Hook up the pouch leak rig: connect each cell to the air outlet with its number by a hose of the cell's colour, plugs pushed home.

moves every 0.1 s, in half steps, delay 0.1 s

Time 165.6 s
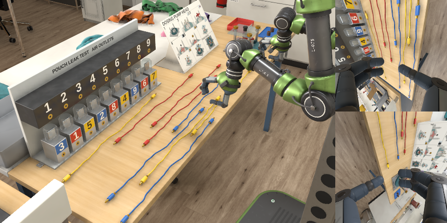C535 R612692636466575557434438542028t500477630i512522630m488522630e693651569 L534692545437574524552562442027t500523629i512478630m488478630e614651475

hold
hold
hold
B504503502
B513510505
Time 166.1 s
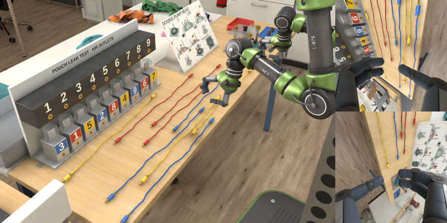C535 R612691636466575557434438542028t500477630i512522630m488522630e693649569 L534691545437574524552562442027t500523629i512478630m488478630e614649475

L497500499 B524519508
B533526511
B541532514
B547537517
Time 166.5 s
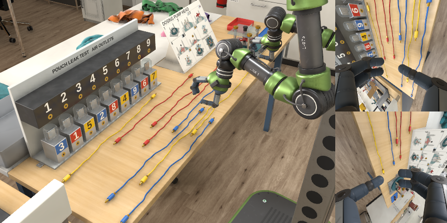C535 R597691635464574557433437541028t500477630i512522630m488522630e682649571 L521691542436574522553563443027t500523629i512478630m488478630e604649475

B551540518
B552541519
B551541519
B548539518
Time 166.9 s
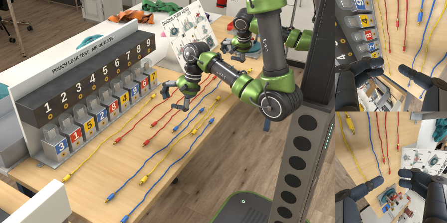C535 R563691633462575555431438537028t500477630i512522630m488522630e654649573 L492691536436574518557562446027t500523629i512478630m488478630e581649474

R504498499 B544535516
B538530514
B530523511
B520516507
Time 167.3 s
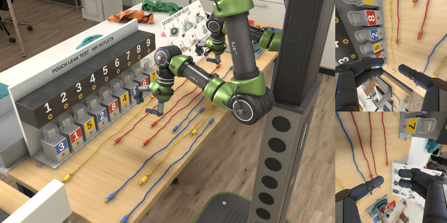C535 R538691630460575553429438534028t500477630i512522630m488522630e628649574 L471692530435575516559562449027t500523629i512478630m488478630e560649471

B510508503
hold
hold
hold
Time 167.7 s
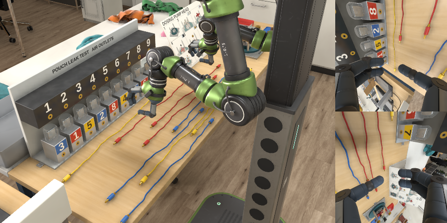C535 R530691629459575553429438533028t500477630i512522630m488522630e620649574 L465691528435574515559562449027t500523629i512478630m488478630e554649470

hold
hold
hold
hold
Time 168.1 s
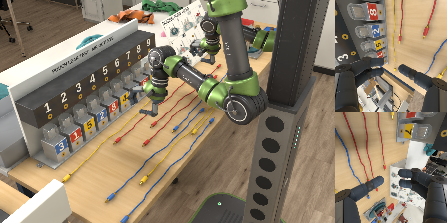C535 R530691629459575552429438533028t500477630i512522630m488522630e620649574 L465691528435574515559562449027t500523629i512478630m488478630e554649470

hold
hold
hold
hold
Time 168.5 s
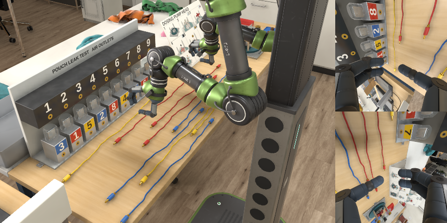C535 R530691629459575552429438533028t500477630i512522630m488522630e620649574 L465691528435574515559562449027t500523629i512478630m488478630e553649470

hold
hold
E488500
E463501
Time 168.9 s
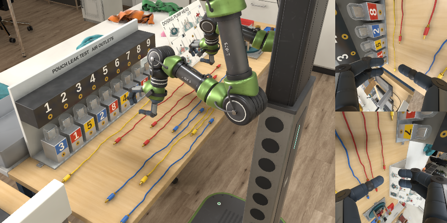C535 R530691629459575552429438533028t500477630i512522630m488522630e620649574 L465691528435574515559562449027t500523629i512478630m488478630e554649470

E436502
E423503
E433502
hold
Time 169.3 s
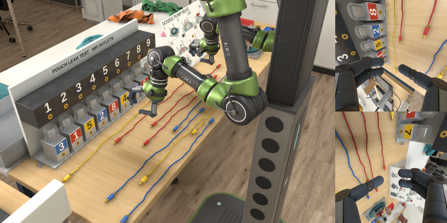C535 R530691629459575552429438533028t500477630i512522630m488522630e620649574 L465691528435574515559562449027t500523629i512478630m488478630e554649470

hold
hold
hold
hold
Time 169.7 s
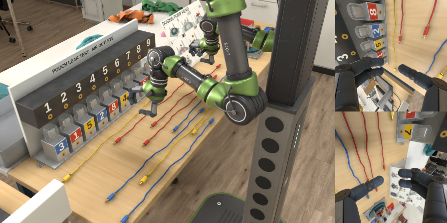C535 R530691629459575552429438533028t500477630i512522630m488522630e620649574 L465691528435574515559562449027t500523629i512478630m488478630e554649470

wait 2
R485510495497502495500 L480510487497498495500
R467522493494502490500 L457522473492496488500
R445536488491504486500 L430536457487494483500
R429546486491504486500 L411546445483494477500
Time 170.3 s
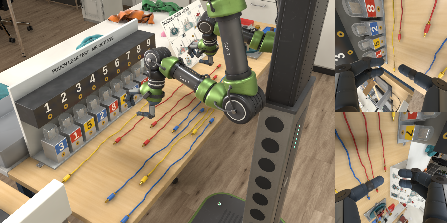C535 R529692628461576552428439534028t500477630i512522630m488522630e618650575 L463692527436576514561561449027t500523629i512478630m488478630e553650473

R420552482490504488500 L395552436482492476500
R414556481491504489500 L389554430482492476500
R413556479490504492500 L387556427483492477500
R415558478490504492500 L386556425482492479500
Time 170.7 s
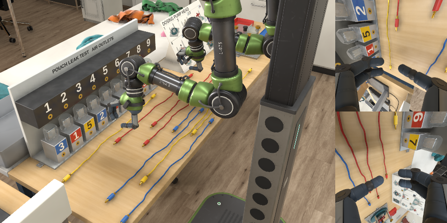C535 R517700626467581549425446539028t500477630i512522630m488522630e605654582 L448700518446584505569548446027t500523629i512478630m488478630e543654486

R417558477489504490500 L386556425483494480500
R418558476488506489500 L386556425483494480500
R417556474486506485500 L386556425484494479500
R417556474485506484500 L386556425485492481500
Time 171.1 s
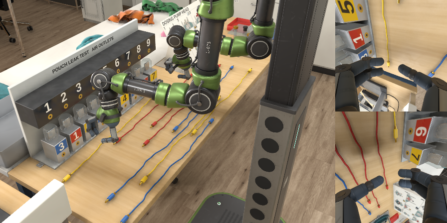C535 R504710623473585545424452543028t500477630i512522630m488522630e590655586 L431710506456590495576535445027t500523629i512478630m488478630e525655495

R412558478484506479500 L387556427485492481500
R412558480486506474500 L390556428487494483500
R418554486487506468500 L403552436488496484500
R431550489486506464500 L422550448490496488500
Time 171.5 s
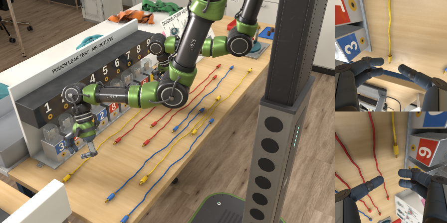C535 R489720619486591539420466550028t500477630i512522630m488522630e570654590 L411720493467593486582521446027t500523629i512478630m488478630e502651498

R451554493489504467500 L446554463
R471556495492502472500 L468556475495498496500
R489542498 L485544488
R499524498496500490500
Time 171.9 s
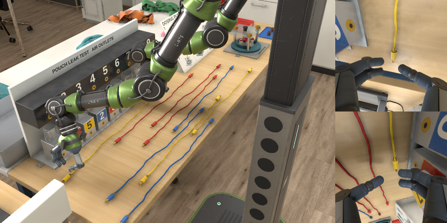C535 R480729618503594534417484553028t500477630i512522630m488522630e547646594 L401729487472594482583514447027t500523629i512478630m488478630e485644498

hold
hold
hold
hold
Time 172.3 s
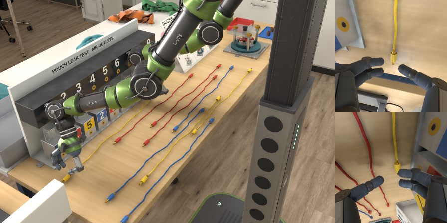C535 R481731617506594533416487553028t500477630i512522630m488522630e541643595 L401731487472594481583514447027t500523629i512478630m488478630e481642498

hold
hold
R504498502
hold
hold
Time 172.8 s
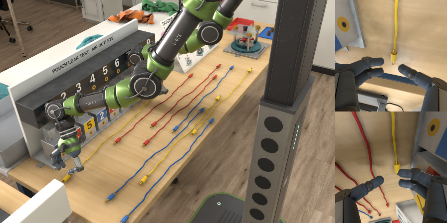C535 R480731617506594533416487553028t500477630i512522630m488522630e541642595 L401731487472594481583514447027t500523629i512478630m488478630e481642498

Ri500487505m500487505 L503496501
L503496501
R503498501i500487504m500487504
Ri500496505m500496505
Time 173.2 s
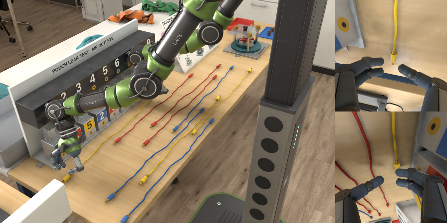C535 R481731617506594533416487553020t500477630i512514635m488514635e541643595 L401731487472594481583514447027t500523629i512478630m488478630e481642498

Ri500501506m500501506
Ri500504507m500504507
Ri500506507m500506507
Ri500506505m500506505
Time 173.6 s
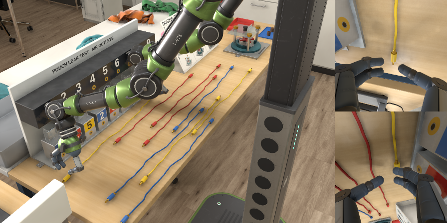C535 R480731618506594533416487553019t500477630i512513643m488513643e541643595 L401731487472594481583514447027t500523629i512478630m488478630e481642498

hold
hold
R500500504499496513500
R498502511496494524500
R495504515494490535500
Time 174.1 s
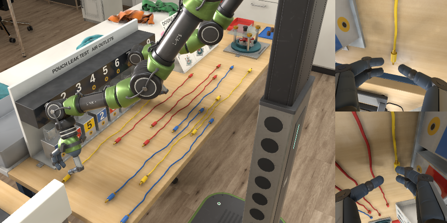C535 R480731618505594533416486553023t500477630i512517646m488517646e542643595 L401731487472594481583514447027t500523629i512478630m488478630e481642498

R495504518494488539500
R495504515494488539500
R495504515495490534500
R495512510496492524500
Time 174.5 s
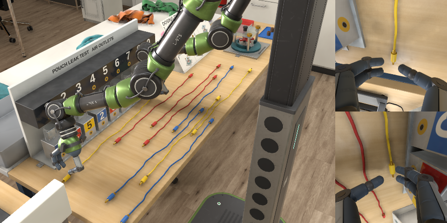C535 R479732620485594529418472549023t500477630i512518646m488518646e553648594 L401731487472594481583514447027t500523629i512478630m488478630e481642498

R494522509
R496532505
R499534503
R504526500
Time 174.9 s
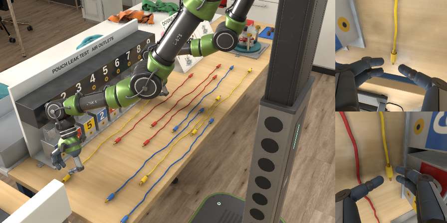C535 R477735621475593527419464547023t500477630i512518646m488518646e557650594 L401731487472594481583514447027t500523629i512478630m488478630e481642498

R512514497
R521504492499500498500
R527498487497500495500
R533498481495500492500
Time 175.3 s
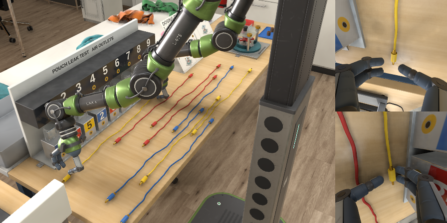C535 R478738621475593527419464547024t500477630i512518646m488518646e557650594 L401731487472594481583514447027t500523629i512478630m488478630e481642498

R533496481494500490500
R526494486494500490500i500500501
R516490492496500490500i500499501
R508478497501502487500i500499500
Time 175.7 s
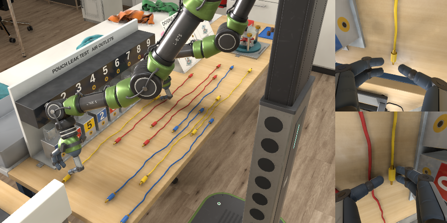C535 R482738618478594525418469548024t500477630i512518647m488518646e559651594 L401731487472594481583514447027t500523629i512478630m488478630e481642498

R502464499509506480500
R490448499517508470500i500500499
R483442499521508466500
R483454499518506472500
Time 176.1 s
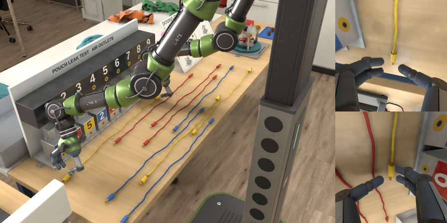C535 R483734618488595527416476549023t500477630i512517647m488518646e556649594 L401731487472594481583514447027t500523629i512478630m488478630e481642498

R490472499
hold
R503494501
hold
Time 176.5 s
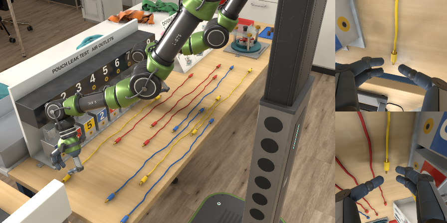C535 R481728618501594535415482549024t500477630i512518646m488518646e547646593 L401731487472594481583514447027t500523629i512478630m488478630e481642498

hold
R501508502499508498500i500515498m500515498 L503502501500498500500
R502518503499516498500i500514484m500514484 L500506500499496498500
R502530503498526497500 L500512500499492498500
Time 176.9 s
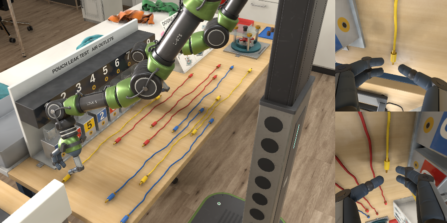C535 R481728618501594535415483550026t500477630i512520646m488520646e547646594 L401731487472594481583514447027t500523629i512478630m488478630e481642498

R504538502497530495500i500503488m500503488 L501516502499490498500
R504544502497524495500i500495496m500495496 L502526503
R504546502t500503499i500499499m500499499 L501534502
R504542502t500512494i500494497m500493497 L503538501
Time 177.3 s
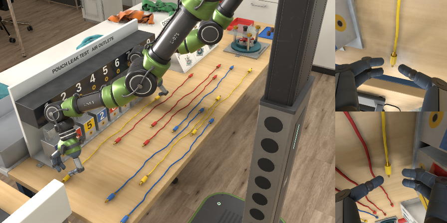C535 R481734618508594533422485561034t500477630i512528631m488528631e541642596 L400734487474594480586513450027t500523629i512478630m488478630e477640499

R504534502t500520487i500488494m500488494 L503532501
R503500501500500500500t500519486i500485493m500485493 L501490502
Rt500510493i500487495m500487495
Rt500501501i500491498m500491498
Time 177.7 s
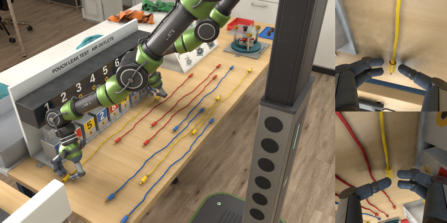C535 R481736618509594533424486563005t500495619i512517626m488517626e538640596 L400739487474594479586513451027t500523629i512478630m488478630e471635500

R503500501t500498504i500494500m500494500
Ri500496500m500496500 L503496501
Rt500482511i500512507m500512507
Rt500481510i500515507m500515507
